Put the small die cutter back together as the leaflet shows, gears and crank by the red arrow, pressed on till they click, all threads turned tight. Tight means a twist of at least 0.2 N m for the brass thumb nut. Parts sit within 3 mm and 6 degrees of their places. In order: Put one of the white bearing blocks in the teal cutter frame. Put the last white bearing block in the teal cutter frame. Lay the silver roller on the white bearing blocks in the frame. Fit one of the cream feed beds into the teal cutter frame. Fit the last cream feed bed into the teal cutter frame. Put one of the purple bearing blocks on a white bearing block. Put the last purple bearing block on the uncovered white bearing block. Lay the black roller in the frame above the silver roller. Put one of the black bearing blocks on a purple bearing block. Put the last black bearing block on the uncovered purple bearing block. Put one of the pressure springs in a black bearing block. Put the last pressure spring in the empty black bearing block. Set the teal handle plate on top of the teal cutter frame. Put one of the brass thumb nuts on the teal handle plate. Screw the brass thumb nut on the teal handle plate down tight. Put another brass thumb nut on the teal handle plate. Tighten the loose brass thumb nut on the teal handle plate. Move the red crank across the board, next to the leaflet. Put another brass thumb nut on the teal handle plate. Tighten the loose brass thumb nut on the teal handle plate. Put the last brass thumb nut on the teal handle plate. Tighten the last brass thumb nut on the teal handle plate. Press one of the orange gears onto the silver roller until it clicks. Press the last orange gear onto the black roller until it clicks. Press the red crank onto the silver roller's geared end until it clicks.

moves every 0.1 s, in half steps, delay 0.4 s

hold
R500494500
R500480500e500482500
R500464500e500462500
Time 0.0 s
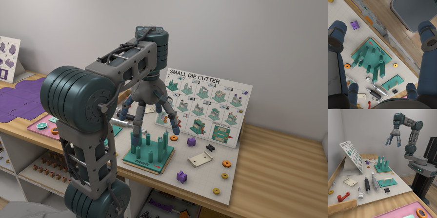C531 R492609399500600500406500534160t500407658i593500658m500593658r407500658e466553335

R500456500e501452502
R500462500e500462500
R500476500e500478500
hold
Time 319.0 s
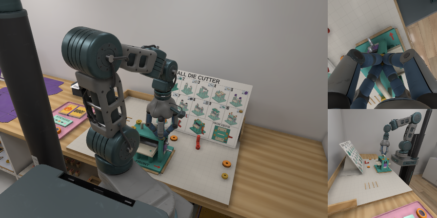C531 R503637424501600501402501518008t500487657i514500657m500514657r486500657e464544369

R499512498501628502500
R499512498501626502500r499500501
R499512498501626502500
R499512498499626503500
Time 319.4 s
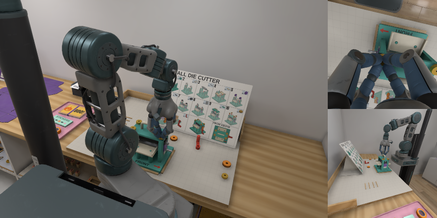C531 R503637424501600501452500588008t500487657i514500657m500514658r486500657e464543370

R499512498499626503500
R499512498500626500500t500498502
R499512498500628500500
R499512498500628500500
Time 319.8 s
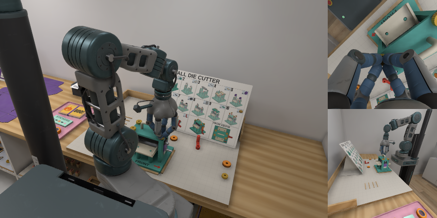C531 R503637424501600501539499592008t500487657i514500658m500514658r486500657e464543370

R500512500501626502500t500497501
R500512500500626500500
R500512500500604500500t500496501
R499512498500556500500m500500499
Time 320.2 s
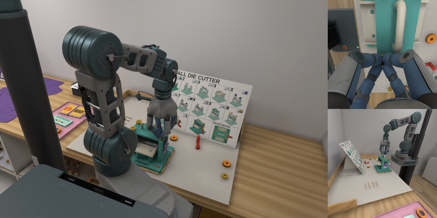C531 R503637424501600500596499527008t500487657i514500658m500514658r486500658e464543370

R499512498500518500500
hold
Ri501500500
R501500502500500500500m500500501
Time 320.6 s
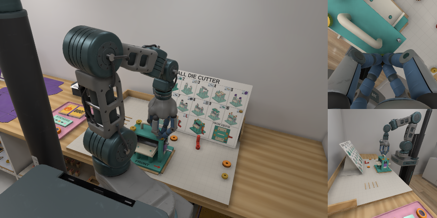C531 R503637424501600500584500446008t500487657i514500658m500514658r486500658e464543371

hold
Rt500501500
Rt500502499
R500502500i499500500
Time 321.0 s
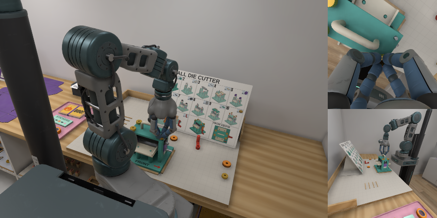C531 R503637424501600500580500440010t500484658i514500657m500514657r486500657e464543370

R500504500500504500500
R499508498500514500500t500501500
R499512498498536501500
R497512499498576501500r499500500
R497512499500608500500
R497512499500622500500
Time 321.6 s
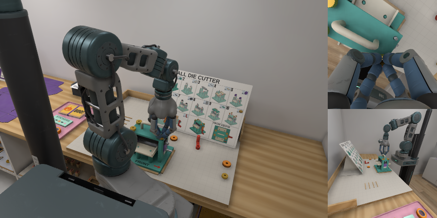C531 R503637424501600500580500440009t500485657i514500658m500514658r486500658e464543370

R497512499500612500500
R497512499500568500500
Rr500500501
Rt500501500
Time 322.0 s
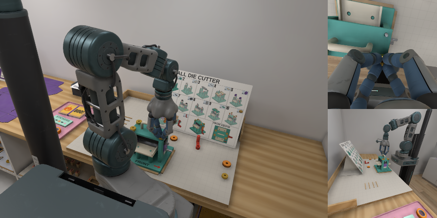C531 R503637424501600500543500410009t500486658i514500657m500514657r486500657e464543371

hold
hold
R499504498
R499496498
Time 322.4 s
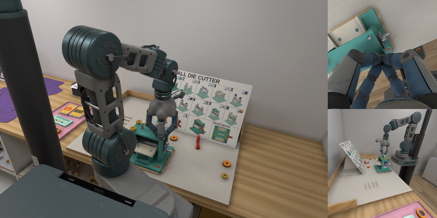C531 R503637424501600500493501400009t500486658i514500657m500514657r486500657e464543370

R499494498498466501500
R500494500498418501500
R501498502500386500500
R501500502500376500500t500499500
R500500500500376500500r500500499
R500500500498376501500
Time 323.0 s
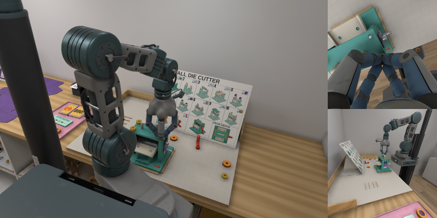C531 R503637423501600500502500400008t500487658i514500658m500514658r486500658e463543370

R500500500498376501500
R500500500500376500500
R500500500500376500500e497498502
R500500500500376500500
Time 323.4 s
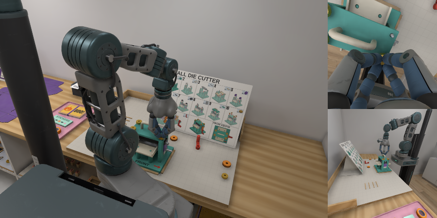C531 R503636424501600500577500436009t500486658i513500658m500514658r486500658e464544369

R500500500498376501500
R503500501500376500500
R502500499500376500500
R499500498499376498500
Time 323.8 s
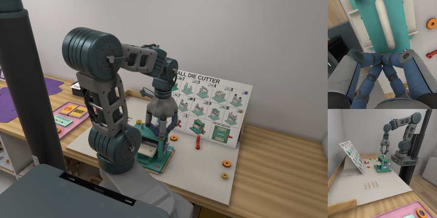C531 R503636424501600500598499520009t500486658i513500657m500514658r486500657e464544369

R500500500499376498500
R500502500497376499500
R500500500498376501500
R500500500500376500500e501500502
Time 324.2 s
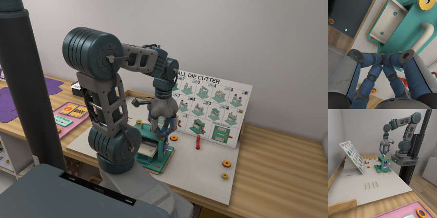C531 R503636424500600501546499589009t500486658i513500657m500514658r486500657e464544369

R500500500500376500500
R499500498500376500500
R500500500499376498500e498500501
R502500499499376498500
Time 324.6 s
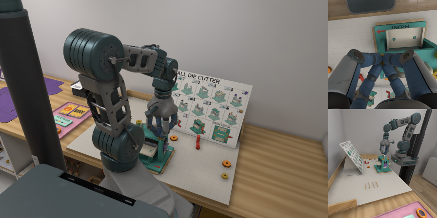C531 R503636424500600500459500591009t500486658i513500657m500514658r486500657e465544368

R497500499500376500500
R501500502500378500500
R503508501500412500500
R499516498
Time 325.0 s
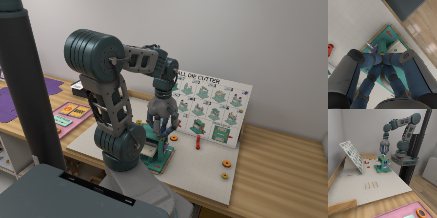C531 R503636424500600500403500525009t500486658i513500657m500514658r486500657e465544368

R500516500500526500500
R500512500500584500500i501500500e494492516
R500512500500616500500e491494515
R499512498500626500500
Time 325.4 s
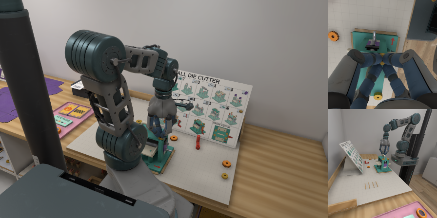C531 R503637424500600500415500448009t500486658i513500657m500514658r486500657e466545368

R500512500499628503500i501500501r500500501
R499512498499628503500
R499510498500626500500
R499512498500626500500
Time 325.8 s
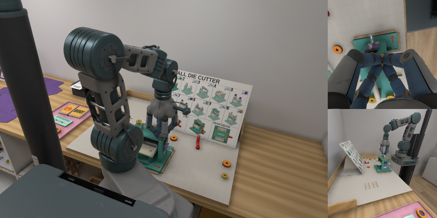C531 R503638424501600500401501489009t500486657i513500657m500514658r486500657e465544369

R499512498501628502500
R499512498499628503500
R499512498499626503500
R499512498501626502500t500499501i502500501m500499499
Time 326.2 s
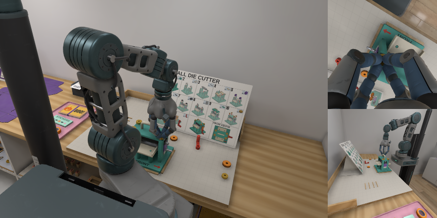C531 R503638424501600500429501571009t500486657i513500657m500514658r486500658e464544370

R499510498500626500500i502500502
R497510499500626500500
R497512499501628502500
R499512498501628502500t500499501
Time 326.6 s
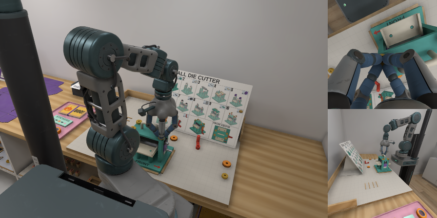C531 R503638424501600500511500599009t500486657i513500657m500514658r486500658e464544370

R497512499501626502500m500501500
R497512499500626500500
R497512499500626500500
R498512501498626501500t500498501r499500500
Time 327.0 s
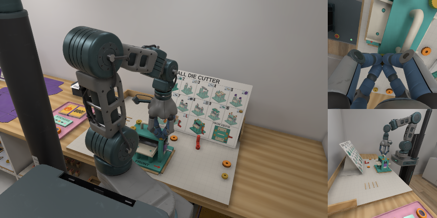C531 R503638424501600500585499553008t500487657i513500657m500513657r486500658e464544370

R500512500498626501500
R500512500500628500500
R499510498500628500500i503500501
R499510498500626500500t500495501i506500501m500502500r497500500
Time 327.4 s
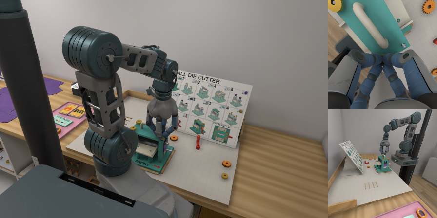C531 R503638424501600500594499467008t500487657i513500658m500514657r487500658e464543370

R501506497498592501500t500486501i517500502m500513501r486500501
R499500498t500485500i519500502m500515501r484500500
R499496498500480500500t500490499i519500502
R500496500500428500500t500500499i504500500m500503500r497500500
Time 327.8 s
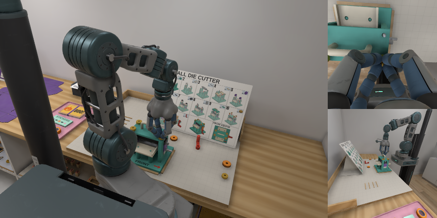C531 R503638424501600500534500406009t500486658i512500657m500514657r487500657e464543370

R500498500500398500500i497500499m500499500r502500500
R496502500498388501500t500503500i494500499
R493502500500386500500r502500500
R494504499498386501500m500499500e498496504
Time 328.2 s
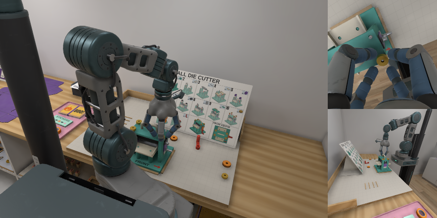C531 R503638424501600500502500400036t500471658i529500659m500526657r473500657e464544370

R501502502498418501500t500498501
R500500500500464500500
hold
R500500500499500498500
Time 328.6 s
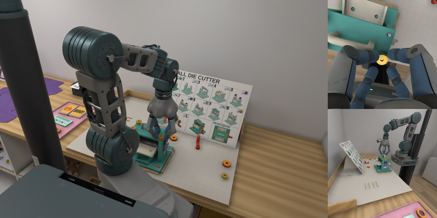C531 R503637423500600500570500429030t500477657i526500658m500526657r475500657e464544370

hold
R500500500500500500500
hold
hold
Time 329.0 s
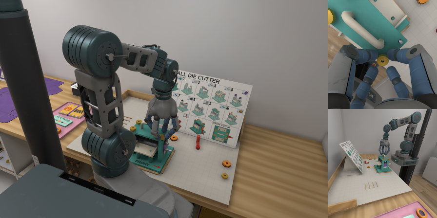C531 R503637424500600500591500459031t500475658i525500658m500525657r475500657e464543370

R502500499500456500500
R500500500500418500500
R500500500500434500500
R500500500500474500500
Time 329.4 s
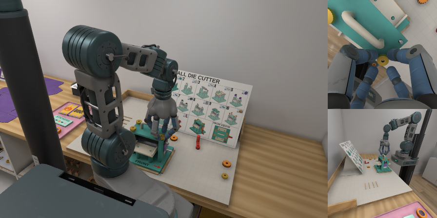C531 R503637424500600500591500459031t500475658i525500658m500525657r475500657e464543370

hold
hold
R502508499
R502514499
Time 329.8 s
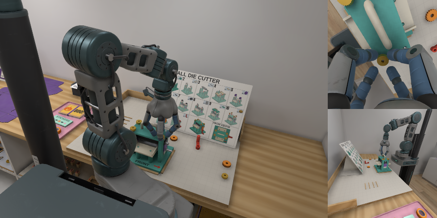C531 R503637424500600500600500496031t500475658i525500658m500525657r475500657e464543370

R500516500
R500512500t500506500i495500500m500495500r504500500
hold
Rt500506500i495500500m500495500r505500500
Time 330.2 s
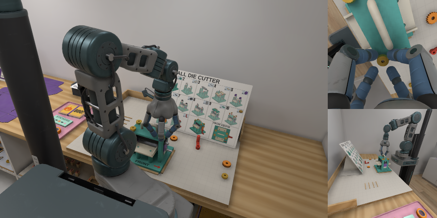C531 R503638424500600500600500498031t500475658i525500658m500525657r475500657e464543370

Rt500504500i495500500m500499500r505500500
Rt500501499i499500499m500499499r502500500
Rt500510495i485500492m500484492r513500493
R500504500500504500500t500518490i473500484m500471484r525500485
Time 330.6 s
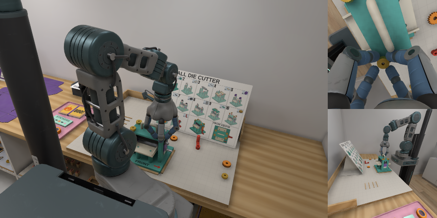C531 R503640424500600500600500498023t500480658i522500658m500522658r478500657e464543371

R500502500500522500500t500519489i471500482m500470482r527500483
R500500500500542500500t500518490i472500484m500472483r525500485
R502500499499552498500i473500484r524500485
R502500499500554500500
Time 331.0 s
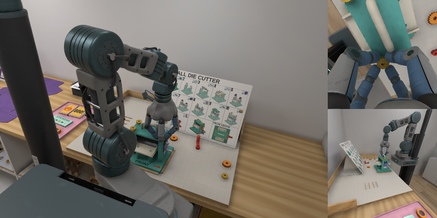C531 R503640424500600500600500497019t500482657i520500657m500520657r482500657e464543371

R502500499500556500500
R502500499500552500500
R502500499500534500500
hold
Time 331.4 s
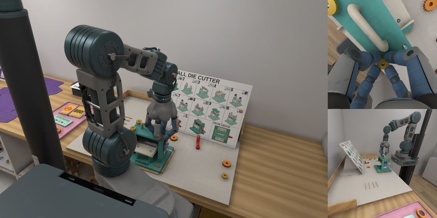C531 R503640424501600500595499469017t500483656i519500656m500520657r482500656e464543371

hold
hold
Rt500509496i486500493m500485493r513500493
Rt500501500i499500500m500501500r499500500
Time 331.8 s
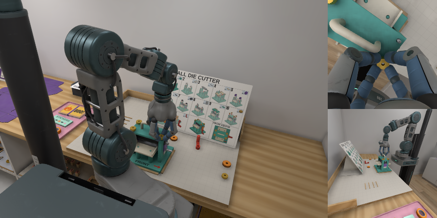C531 R503640424500600500582500443017t500483656i519500656m500519657r482500656e464543371

Rt500498500i502500500m500502500r498500500
Rt500496500i504500500m500504500r496500500
hold
R500500500500502500500
R500500500m500500499r499500500
Rt500499500m500499500r501500500
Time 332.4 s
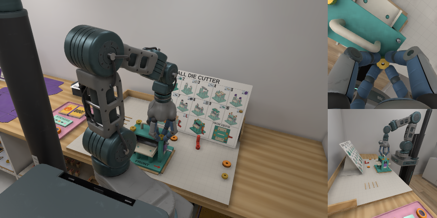C531 R503640424500600500582500443021t500482657i520500657m500522657r480500656e464543371

R500500500500482500500r501500500
R500500500500450500500
R500500500500426500500
R500500500500420500500t500499500r499500500
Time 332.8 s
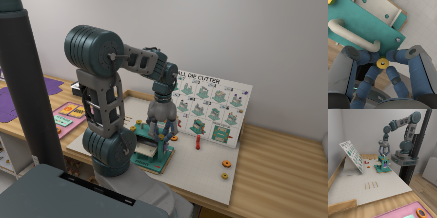C531 R503640424500600500582500442026t500479657i523500657m500524657r478500656e464543371

R500500500498436501500t500503501i496500501m500496501r502500502
R500502500498468501500r502500502
Rt500504500m500495500r503500500
R500502500500500500500t500504498i494500497m500493497r507500497
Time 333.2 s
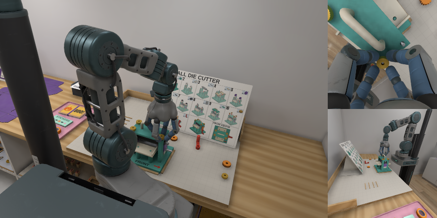C531 R503640424500600500595500469026t500478657i523500657m500523657r478500656e464543371

Rt500513493i479500489m500478488r521500488
Rt500515491i476500486m500475485r524500486
R499500498500512500500t500515492i476500486m500475485r524500486
R499500498500534500500t500517490i474500483m500472482r527500483
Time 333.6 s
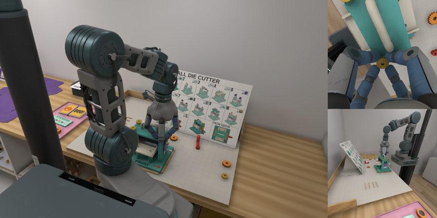C531 R503640424500600500600500498021t500480658i521500658m500521658r479500658e465543371

R500500500500550500500t500518490i472500482m500470481r528500482
R500500500500556500500r529500482
R500500500500556500500i471500482m500469480r530500481
R501500497500556500500i471500481
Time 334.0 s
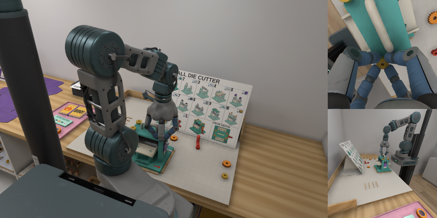C531 R503640424500600500600500495018t500482656i518500656m500519657r482500657e465543371

R501500497500546500500m500467478
Rm500468479r529500481
hold
hold
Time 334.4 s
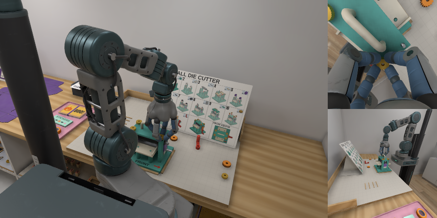C531 R503640424501600500592500460018t500483656i518500656m500520657r482500657e465543371

Rt500509495i485500492m500483491r515500492
Rt500501500i499500500m500501500r500500501
Rt500498500i502500500m500502500r498500500
Rt500497500i503500500m500504500r496500500
hold
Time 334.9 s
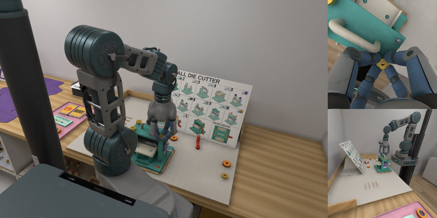C531 R503640424501600500582500443018t500482656i519500657m500519657r482500657e465543371

Rt500498500
Rt500499500i501500500
Ri501500500
R500500500500484500500
R500500500498452501500i501500500
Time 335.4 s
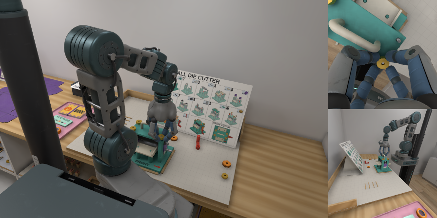C531 R503640424501600500582500443025t500479656i522500657m500523657r478500657e464543371

R500500500498428501500i501500500
R501500502500418500500
R500500500500434500500t500502501i498500501m500495500r504500500
R500500500500468500500
R500500500500492500500t500502501i497500501m500495500r504500501
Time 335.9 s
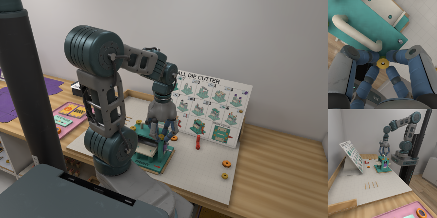C531 R503640423500600500590500455026t500479656i523500657m500524657r478500657e465543371

Rt500503501i496500501m500500499r500500501
R500502500t500504498i494500497m500492496r506500497
Rt500513493i479500489m500477488r521500488
R500502500500514500500t500520487i469500479m500466479r532500478
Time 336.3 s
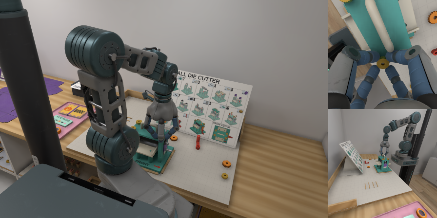C531 R503640424500600500600500498022t500480657i522500657m500521658r480500657e465543371

R500500500500534500500t500516491i475500485m500472484r527500484
R500500500500548500500t500511494i482500490m500479489r519500489
R500500500500554500500t500513493i477500487m500475486r524500486
R500500500500558500500t500516491i473500484m500470482r528500483
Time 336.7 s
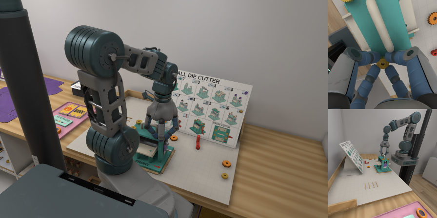C531 R503640424500600500600500498019t500482657i519500657m500520657r481500657e465543371

R502500499500558500500t500518489i470500480m500466478r530500480
R502500499500544500500t500517490i469500480
R502500499500522500500t500518490
R500500500500508500500i469500480m500467478r530500480
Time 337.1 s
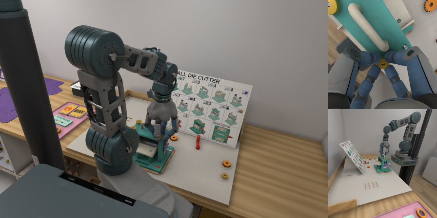C531 R503640424501600500595500470018t500483656i519500657m500520657r482500656e465543371

Rt500519489i469500479
hold
Rt500514492i476500485m500474484r524500485
Rt500505498i491500496m500491496r508500496
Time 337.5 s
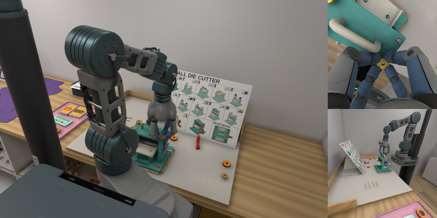C531 R503640424501600500583499444017t500483656i519500656m500519657r483500656e465543371

Rt500499500i501500500m500501500r499500500
Rt500497500i503500500m500503500r497500500
Rt500497500i503500500m500503500r497500500
hold
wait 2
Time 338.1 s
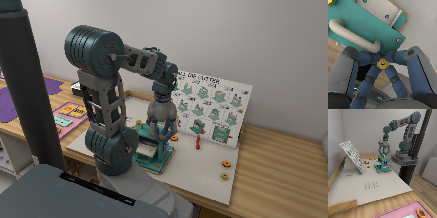C531 R503640424501600500582499443021t500481656i521500657m500521658r481500657e465543371

Ri501500500
hold
Ri502500500
Ri501500500
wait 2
R502482499
R506464498
R528456492t500499500m500502499r498500500
R557462485t500498501i501500501m500502500r497500501
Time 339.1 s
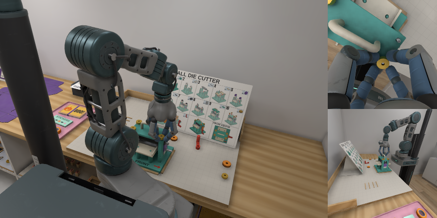C531 R503640424501600500582499442025t500479656i523500656m500523658r479500657e465543371

R590476481t500497501
R610492475i501500501
R619500471r499500500
R621500470r499500500
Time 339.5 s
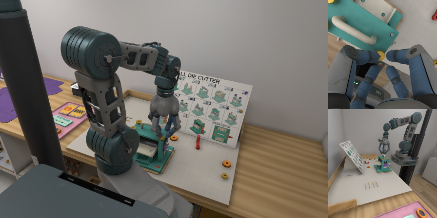C531 R507633423501600500582499442026t500478656i523500656m500524657r478500657e463544369

R619500471500500500500
R618504469
R612522471
R603544475e593510533
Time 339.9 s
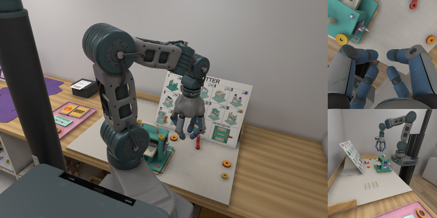C531 R529631417500600500582500442030t500476657i525500657m500525658r476500657e471543378

R581576481e588516527
R555600486e581520522
R540610491e577522520
R529606493e571526518
